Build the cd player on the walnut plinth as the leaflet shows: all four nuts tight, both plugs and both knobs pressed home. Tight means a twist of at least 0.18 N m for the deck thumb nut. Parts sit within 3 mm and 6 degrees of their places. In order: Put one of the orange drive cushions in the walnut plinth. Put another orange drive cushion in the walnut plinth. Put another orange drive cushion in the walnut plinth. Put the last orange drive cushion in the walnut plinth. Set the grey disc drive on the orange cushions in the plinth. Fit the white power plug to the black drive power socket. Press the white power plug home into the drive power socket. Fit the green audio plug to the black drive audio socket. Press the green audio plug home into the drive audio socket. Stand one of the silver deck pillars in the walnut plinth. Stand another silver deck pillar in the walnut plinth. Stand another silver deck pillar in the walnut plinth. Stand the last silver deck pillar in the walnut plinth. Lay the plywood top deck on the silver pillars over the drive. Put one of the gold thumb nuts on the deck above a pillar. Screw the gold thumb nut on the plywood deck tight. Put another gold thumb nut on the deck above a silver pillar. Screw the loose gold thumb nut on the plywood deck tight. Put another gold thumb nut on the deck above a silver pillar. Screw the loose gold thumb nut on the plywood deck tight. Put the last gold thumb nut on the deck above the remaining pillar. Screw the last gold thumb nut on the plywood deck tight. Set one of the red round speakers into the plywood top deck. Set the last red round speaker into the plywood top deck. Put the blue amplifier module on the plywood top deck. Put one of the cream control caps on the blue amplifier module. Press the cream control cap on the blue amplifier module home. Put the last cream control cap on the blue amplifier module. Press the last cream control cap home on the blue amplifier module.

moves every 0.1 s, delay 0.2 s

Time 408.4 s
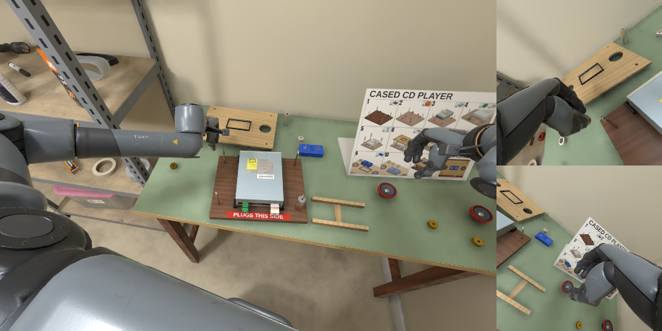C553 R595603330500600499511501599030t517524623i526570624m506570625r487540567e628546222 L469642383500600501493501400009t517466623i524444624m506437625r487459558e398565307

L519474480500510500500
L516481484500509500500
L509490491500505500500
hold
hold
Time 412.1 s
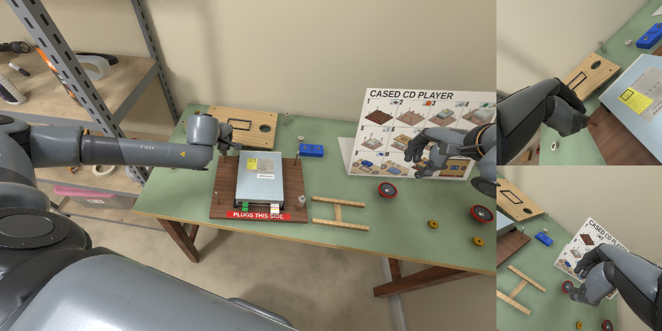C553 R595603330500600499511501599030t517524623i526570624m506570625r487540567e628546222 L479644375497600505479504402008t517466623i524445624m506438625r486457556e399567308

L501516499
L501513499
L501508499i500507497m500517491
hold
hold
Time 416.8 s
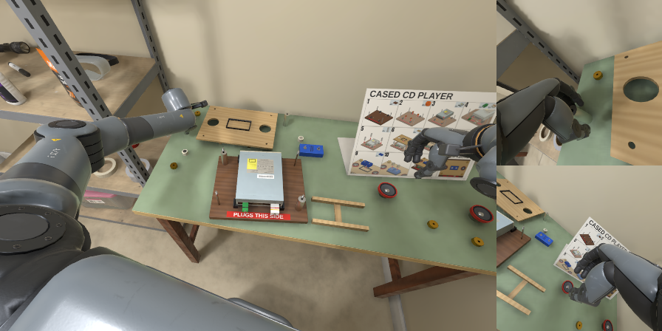C553 R595603330500600499511501599030t517524623i526570624m506570625r487540567e628546222 L433659420500600499548499412038t517480623i526426624m506426624r487460566e418578318

L500501500
Lt500496500i500504500m500505500
Li500503500m500505500
Lt500497500i500503500m500505500
Lt500497500i500503500m500505500
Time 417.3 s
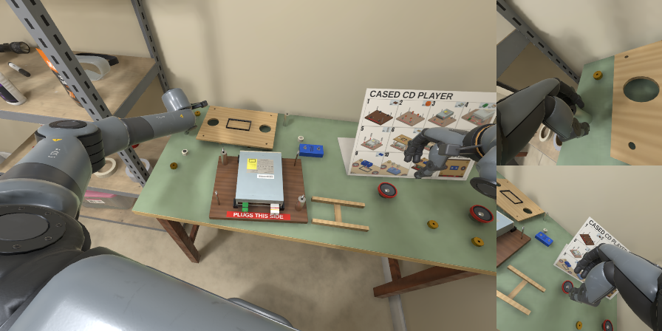C553 R595603330500600499511501599030t517524623i526570624m506570625r487540567e628546222 L433659420500600499548499412028t517476623i526430624m506431624r487460566e418579318

Li500503500m500505500
L500500500t500497500i500503500m500505500
Lt500497500i500503500m500505500
Lt500497500i500504500m500505500
Lt500501501m500499500
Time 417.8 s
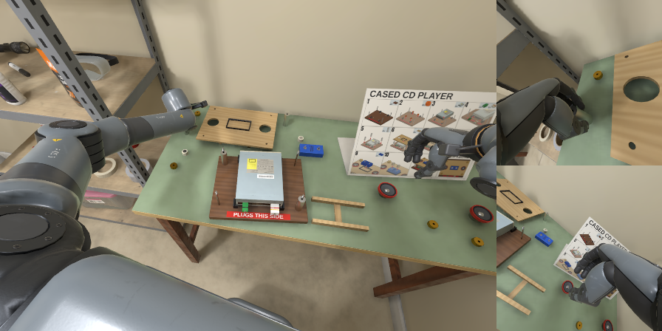C553 R595603330500600499511501599030t517524623i526570624m506570625r487540567e628546222 L433659420500600499548499412019t517473623i525435624m506439625r487460566e418579318

Lt500502500i500504500m500499499
Li500504500
hold
L501498500
L502484501500502500500t501491498i500502499m500503499r500500499
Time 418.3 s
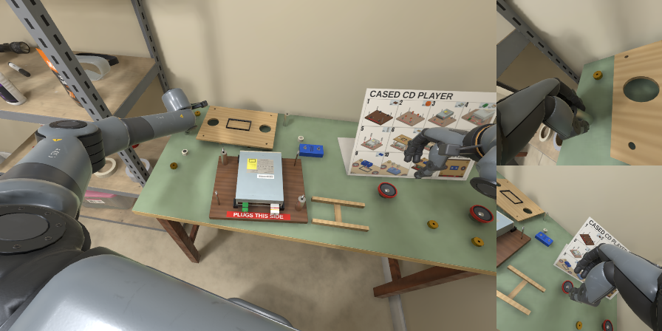C553 R595603330500600499511501599030t517524623i526570624m506570625r487540567e628546222 L433659420500600499548499412018t517474624i525440624m506439624r487460566e418579318

L504468503501505500500t501486497i500504498m500505498r500500497
L509465506500511500500t501486497m500505498e489480502
L515469508500516500500t501487497i500505499m500507498r500500497e494481504
L517474509500518500500t501486496i500506498m500508497r500500497
L517478508500518500500t501485496i499507498m500509496
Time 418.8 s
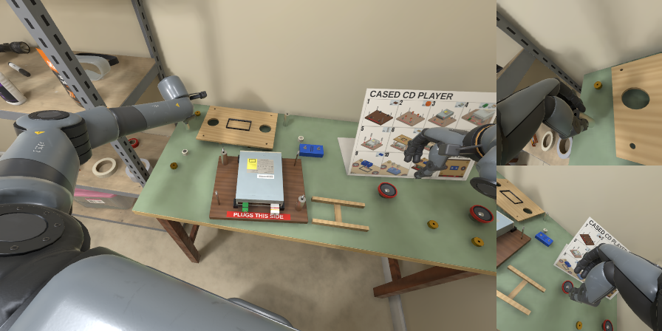C553 R596603330500600499511501599030t517524623i526570624m506570625r487540567e628546222 L436648422500600500537500407012t517470623i525441624m506439624r487460564e415573318

L518479507500518500500t501483494i499508497m500511495r500500497
L518480506500518499500t501480493i499509496m500512494r500500497
L518482505500518499500t502479492
L518482504500519500500r500499497
L518484502500519500500
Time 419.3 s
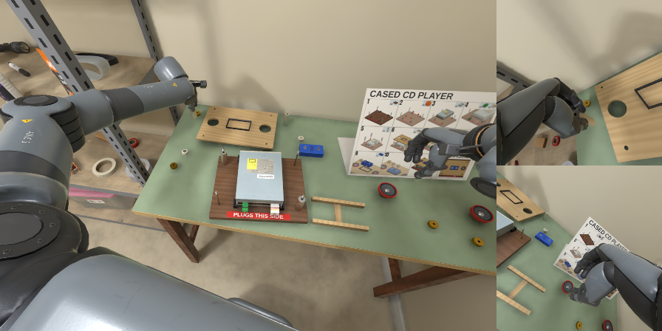C553 R595603330500600499511501599030t517524623i526570624m506570625r487540567e628546222 L445636426500600500504500400011t517469623i524442623m506440624r487459559e414567319

L519485500500518500500
L519486497500518500500
L520487495500518499500r500499499
L521488492500518499500
L521490488500519500500e498491500
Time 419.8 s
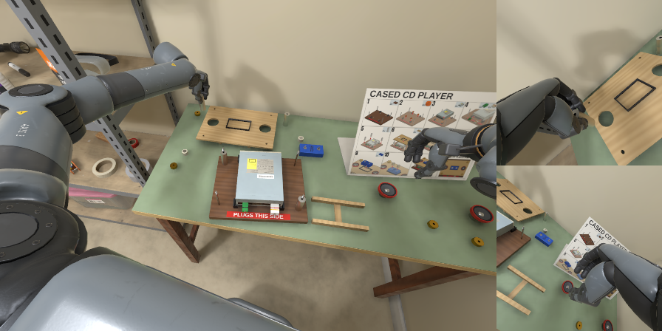C553 R595603330500600499511501599030t517524623i526570624m506570625r487540567e628546222 L457627426500600500466500406011t517468623i524442623m506440624r487458557e415562321

L521492484500519500500
L522494479500518499500
L521496474500518499500
L520497470500518500500
L519498465500518500500
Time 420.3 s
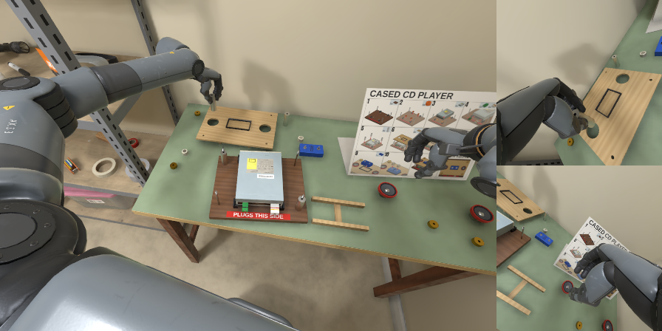C553 R595603330500600499511501599030t517524623i526570624m506570625r487540567e628546222 L467623418500600501439501421011t517468623i524442623m506440624r486458556e413560321

L517500460499518499500
L514500457499518499500
L511501454499519500500
L508500452500519500500
L505500450500518499500t501479493m500513494e483488486
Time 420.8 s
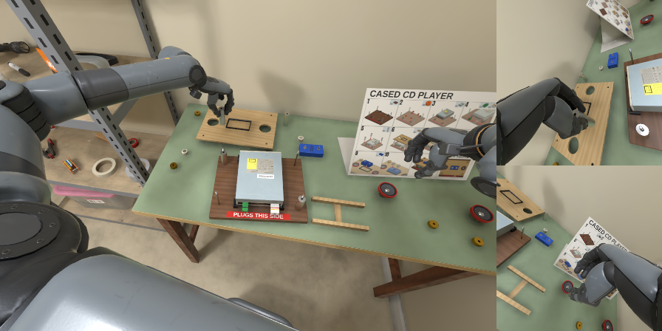C553 R595603330500600499511501599030t517524623i526570624m506570625r487540567e628546222 L477623397501600501416501446011t517468623i524442623m506440624r486458556e405558315

L501500450499518499500
L498499450499518500500
L496499450499518500500
L494499451499518500500
L493499451499519499500
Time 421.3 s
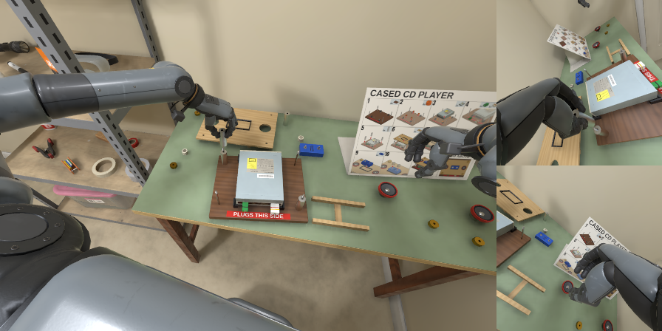C553 R595603330500600499511501599030t517524623i526570624m506570625r487540567e628546222 L479623371501600502402502478011t517469623i524443623m506440624r486458556e396551306

L491500451499519500500
L490501452499518500500
L489503453499518500500
L489509460499515500500
L491513470499511500500
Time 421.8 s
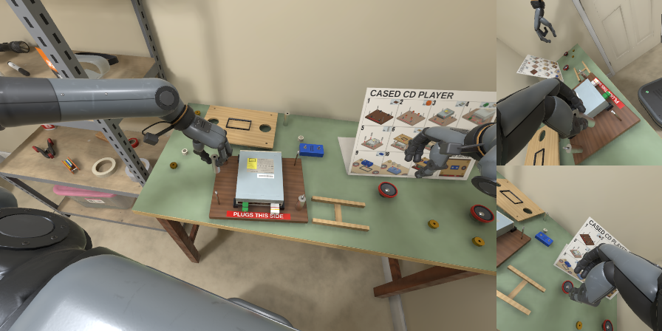C553 R595603330500600499511501599030t517524623i526570624m506570625r487540567e628546222 L475623344502600501401502512011t517469623i524443623m506440624r486458556e389543297

L495509484498506500500
L498504495499503500500
hold
hold
hold
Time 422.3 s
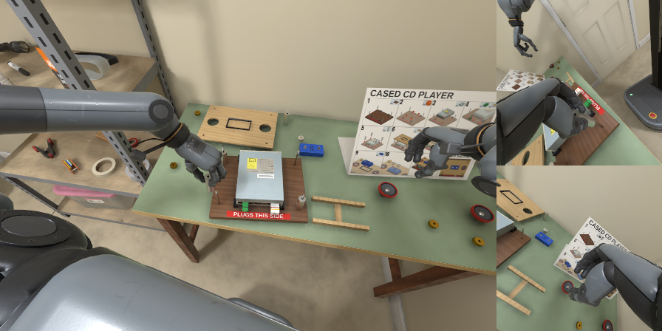C553 R595603330500600499511501599030t517524623i526570624m506570625r487540567e628546222 L472627333502600500404502527011t517469623i524443623m506440624r486458556e387540293

L504500497502499500500
L508501495504499500500
L506500495504500500500
hold
L500500500
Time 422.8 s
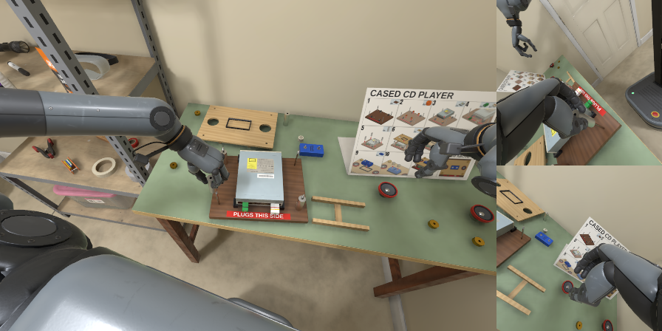C553 R595603330500600499511501599030t517524623i526570624m506570625r487540567e628546222 L474627332502600503404501526011t517469623i524443623m506440624r486458556e387540293

hold
Li499508498m500514493
hold
hold
L501500500
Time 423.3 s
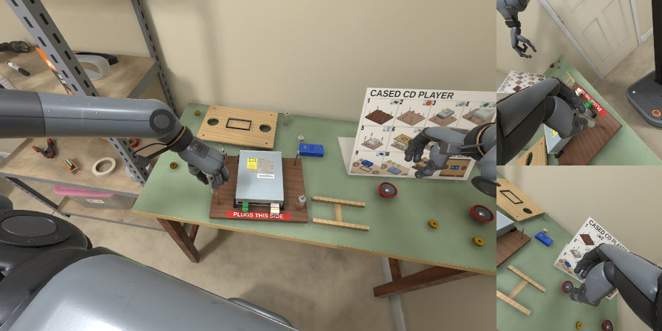C553 R595603330500600499511501599030t517524623i526570624m506570625r487540567e628546222 L474627332502600504404501527011t517469623i524442624m506440624r486458556e387540292

L502502501500500499500
L502504501
L502505501
L503505501
L503505500
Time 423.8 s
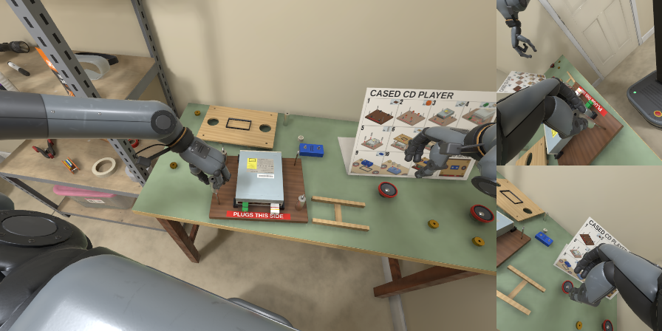C553 R595603330500600499511501599030t517524623i526570624m506570625r487540567e628546222 L475629332503600504404502527011t517469623i524443624m506440624r486458556e387541293

L501505500
L500506500
hold
hold
hold
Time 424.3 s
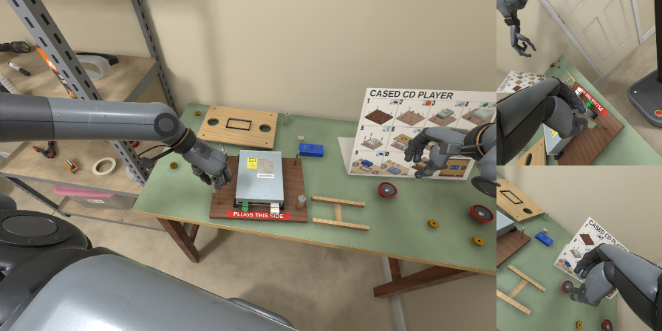C553 R595603330500600499511501599030t517524623i526570624m506570625r487540567e628546222 L476630333503600505404502526010t517469623i524443624m506440624r486458556e388543294

L500504500
L499503501
L498504501
L497504500
L497504499
L498504497
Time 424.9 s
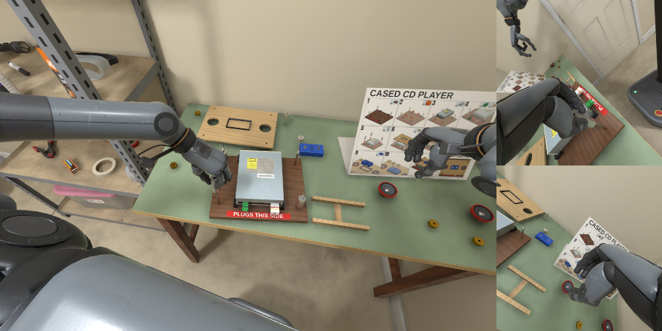C553 R595603330500600499511501599030t517524623i526570624m506570625r487540567e628546222 L476630333503600505404502527010t517469623i524444624m506440624r486458556e388543294

L499504497
L500504497
R499500501 L501504498
L502504499e502500504
L502504501
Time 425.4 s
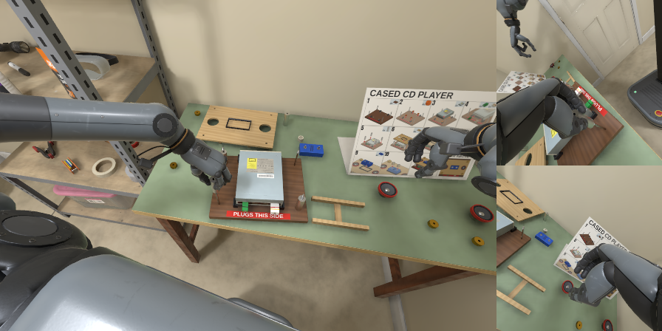C553 R595603330500600499511501599030t517524623i526570624m506570625r487540567e628546222 L475630333504600505404502527010t517469623i524444624m506440624r486458556e387542294

L501505503
L500505502
R501500501 L499504502
L498505500
L498505499
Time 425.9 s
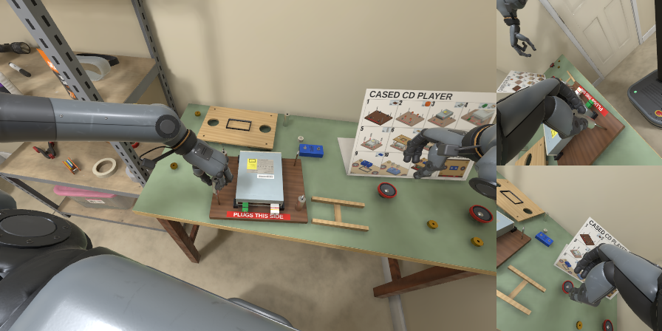C553 R595603330500600499511501599030t517524623i526570624m506570625r487540567e628546222 L476631333503600505404502526010t517469623i524444624m506440624r486458556e388543295

L499505498
hold
hold
hold
L500500500
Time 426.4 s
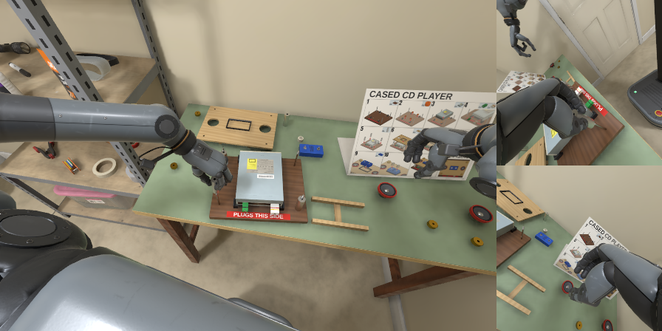C553 R595603330500600499511501599030t517524623i526570624m506570625r487540567e628546222 L476631333503600505404502526010t517469623i524444623m506440624r486458556e388543295

L500495499
L498491498
L495489497
L495492498
R499500499 L497497499
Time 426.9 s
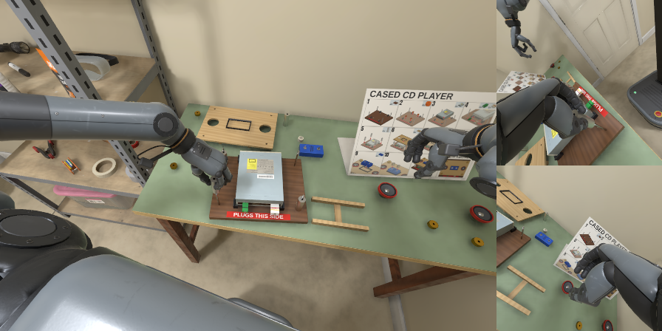C553 R595603330500600499511501599030t517524623i526570624m506570625r487540567e628546221 L475629332503600504404502526010t517469623i524444623m506440624r486458556e388541293

hold
hold
hold
hold
hold
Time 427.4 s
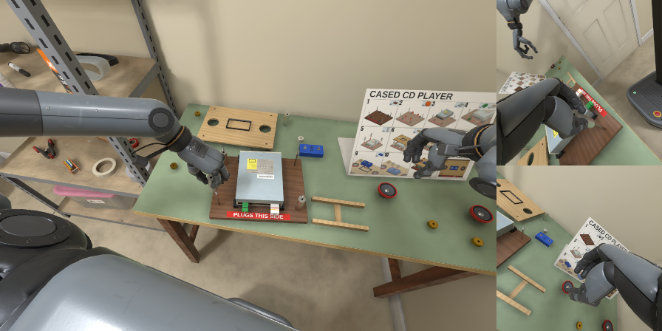C553 R595603330500600499511501599030t517524623i526570624m506570625r487540567e628546222 L474627332503600504404502526010t517469623i524444623m506440624r486458556e387539292

hold
R501500500 L501504500500500499500
L502507500500500498500
L503508500500500498500
L503507500
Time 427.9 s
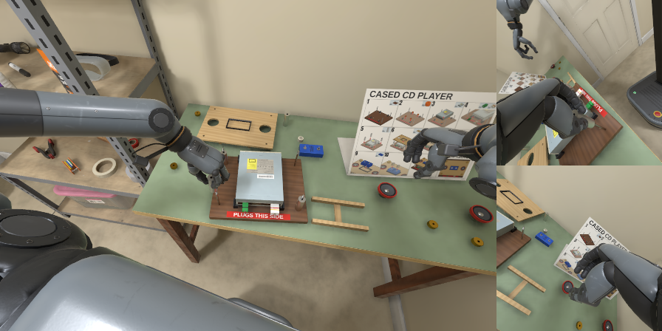C553 R595603330500600499511501599030t517524623i526570624m506570625r487540567e628546222 L474628332504600504404503527010t517469623i524444623m506440624r486458556e387540293

L503505500t501479492i500505498
L502504501
L501504501
L500503500
hold
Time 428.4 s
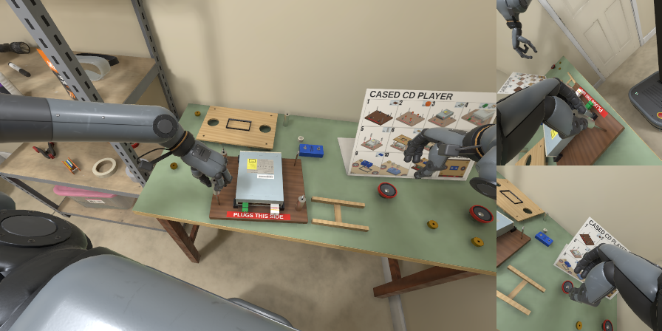C553 R595603330500600499511501599030t517524623i526570624m506570625r487540567e628546222 L476631332506600504404504527010t517469623i524444624m506440624r486458556e388543294

hold
hold
L500512499
L500524499
L500530500
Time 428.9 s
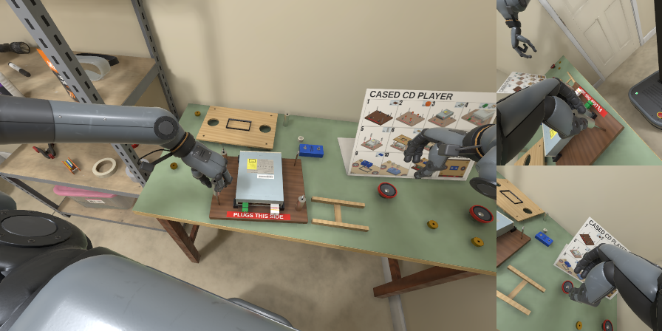C553 R595603330500600499511501599030t517524623i526570624m506570625r487540567e628546222 L476632332506600504404504527010t517468623i524444624m506440624r486458556e388543294

L500531500
L501527499
L501521499
L501517499
L501513499
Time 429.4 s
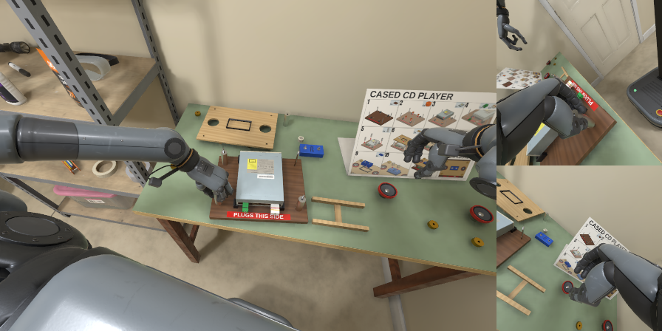C553 R596603330500600499511501599030t517524623i526570624m506570625r487540567e628546222 L476648332506600504404504527010t517469623i524444623m506440624r486458556e389553297

L501507499
L501503499
hold
hold
Lt500483495i500503499m500510496
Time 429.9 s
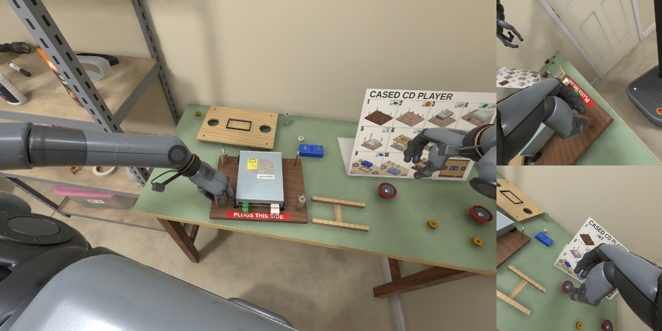C553 R596603330500600499511501599030t517524623i526570624m506570625r487540567e628546222 L476652332506600505404504527010t517469623i524445623m506440623r486458556e390557298

L501501499t500494499i500501500m500504499
Lt500501500i500499500m500499500
Lt500501500i500499500m500499500
L500501500t500501500i500498500m500498500
Lt500501500i500497500m500497500
L500499500t500505500i501492501m500494500r500501502
R499500500 L499496500t500511500i501485501m500489501r500501505
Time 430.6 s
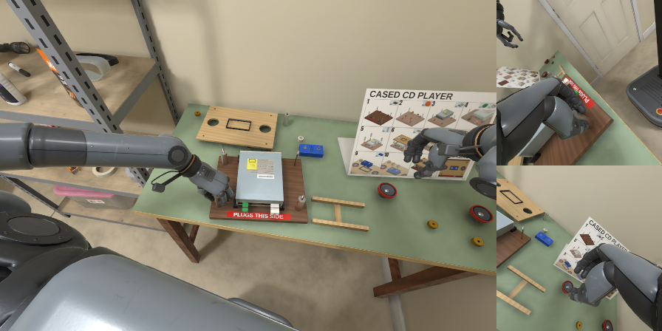C553 R595603330500600499511501599030t517524623i526570624m506570625r487540567e628546222 L476652332506600504404504527014t517472623i524443623m506439624r486458556e389557298

L499480500m500490501r500501505
L501463502t500504500i501491500r500501505
L505456507500498500500i500496500r500501505
L511459514500495500500m500499500r500501505
L523473526500490501500e507500511
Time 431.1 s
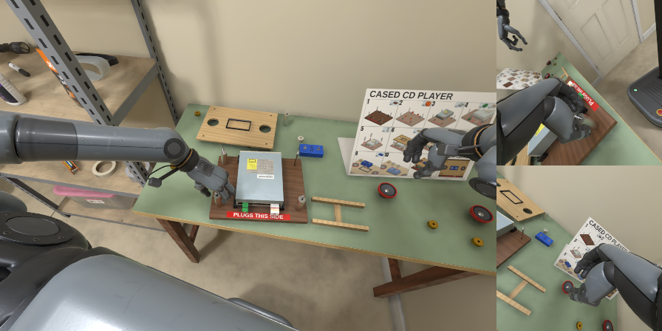C553 R595603330500600499511501599030t517524623i526570624m506570625r487540567e628546222 L476644332506600504404504526038t517482623i526428624m506427624r487459561e388551296

L535489535499486501500e514517523
L542498537499483500500r500500501
R501500501 L546500535500482500500
L549500530500481500500
L550500525500481500500
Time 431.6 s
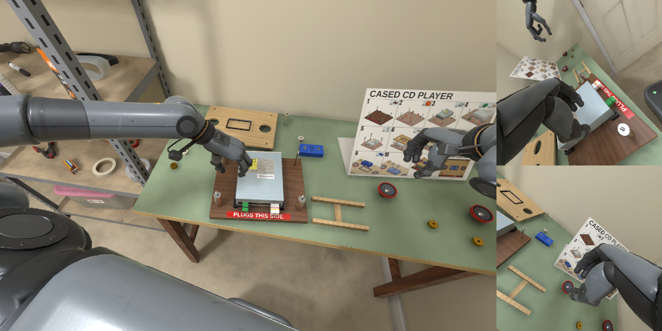C553 R595603330500600499511501599030t517524623i526570624m506570625r487540567e628546222 L489631346504600504400503506037t517481623i526427624m506426625r487460566e394553304

L551501522500481501500
L552502520501480501500
L554503517501480500500
L555502515501480499500
L555501512501480500500
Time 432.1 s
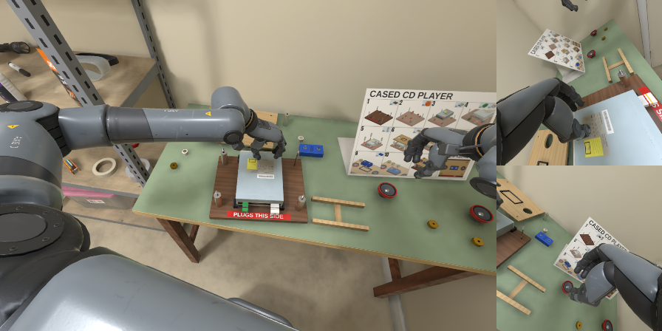C553 R595603330500600499511501599030t517524623i526570624m506570625r487540567e628546222 L516631361501600504404502471037t517481623i526427624m506426625r487460567e412569317

L554502508500481500500
L551502505500483500500
L543502503501485500500
L525501501501491500500
L508501500
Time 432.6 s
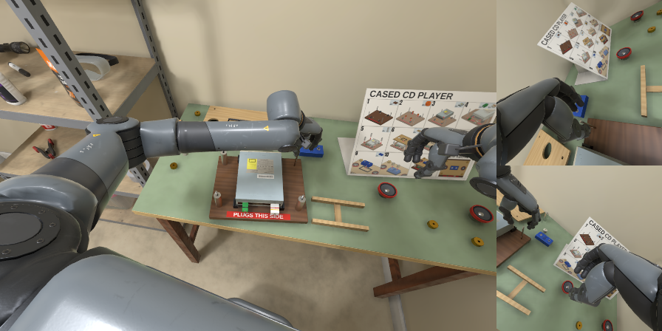C553 R595603330500600499511501599030t517524623i526570624m506570625r487540567e628546222 L545632367500600503420501440037t517481623i526427624m506426625r487460567e439582324

R498499500
hold
hold
hold
R501500499 L502500500
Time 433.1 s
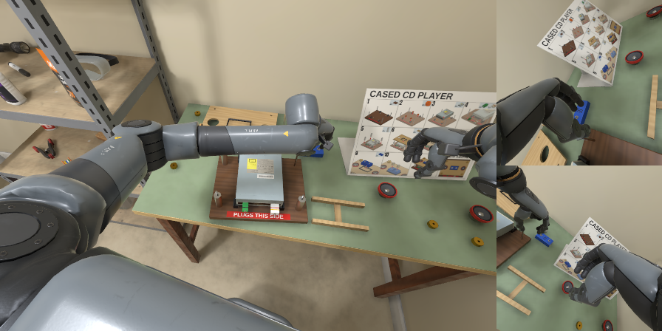C553 R595603330500600499511501599030t517524623i526570624m506570625r487540567e628546222 L551632368499600503425502434037t517481623i526427624m506426625r487460567e447583324

hold
hold
hold
R500500501 L499501500 B500500503
B500500515
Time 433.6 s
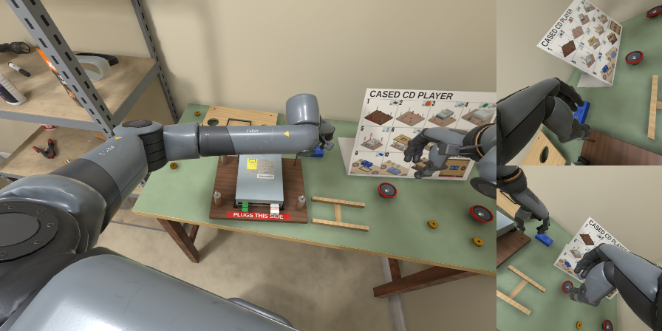C553 R595603330500600499511501599030t517524623i526570624m506570625r487540567e628546222 L552632368499600503425502434037t517481623i526427624m506426625r487460567e447583324

B500500532
R498500501 L498500501 B500500550
R496500502 B500500561
L497500501 B500500568
L498499500500499500500 B500500569
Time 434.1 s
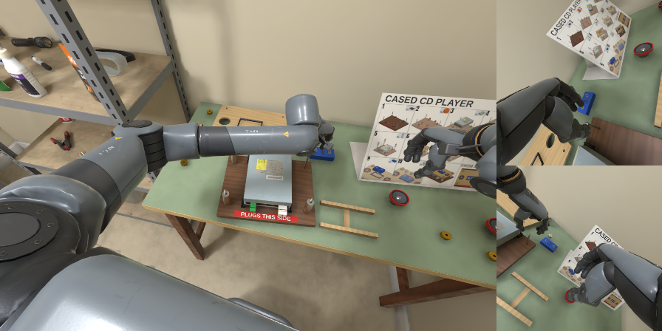C553 R595603330500600499511501599030t517524623i526570624m506570625r487540567e627546222 L551632368499600504425502434037t517481623i526427624m506426625r487460567e446584324

R500499499 B500500567
B500500560
L501500499 B500500549
B500500534
R501500499 B500500517
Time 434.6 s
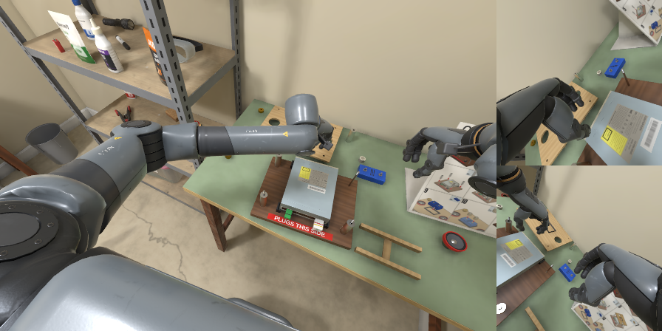C553 R595603330500600499511501599030t517524623i526570624m506570625r487540567e628547222 L551632368499600503426502433037t517481623i526427624m506426625r487460567e446584324

R503500498 L503500498500501500500 B504500498
L503499498 B513500480
B526499462
R503502502 L503502503 B538498447
L504504504 B546497438
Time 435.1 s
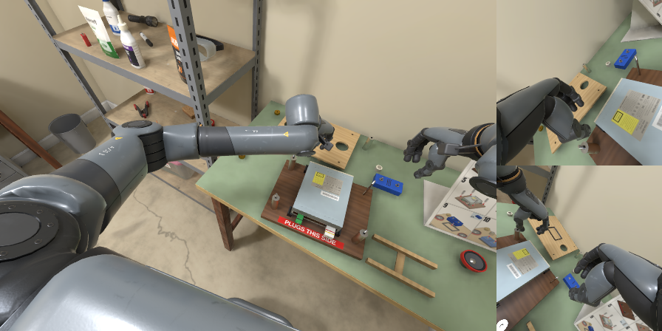C553 R596603330500600499511501599030t517524623i526570624m506570625r487540567e629547223 L552632368500600504425502434037t517481623i526427624m506426625r487460567e447584325

R503503503 B550497435
R502501500 B549497436
B544498442
B535498453
B525499468
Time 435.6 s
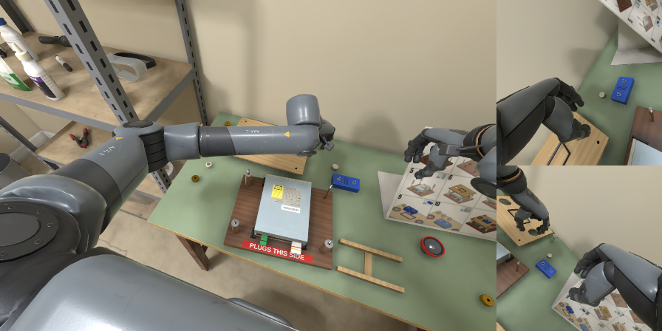C553 R596604329500600498511502599030t517524623i526570624m506570625r487540567e627546221 L552633367499600503425502434037t517481623i526427624m506426625r487460567e447584323

R497498498 Le499496502 B511499485
R496498499 L496498499
hold
hold
hold
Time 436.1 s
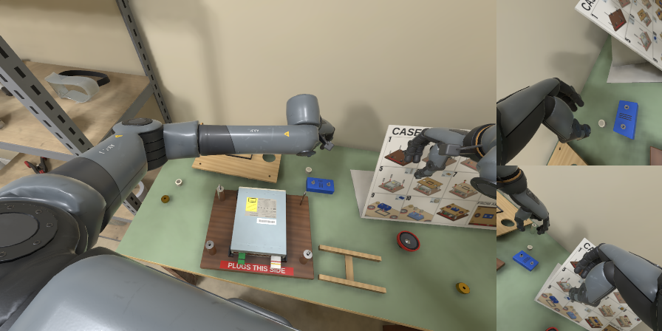C553 R595604330500600498510502599030t517524623i526570624m506570625r487540567e627546221 L551633367499600503425501434037t517481623i526427624m506426625r487460567e446582323

hold
hold
hold
hold
R499499499
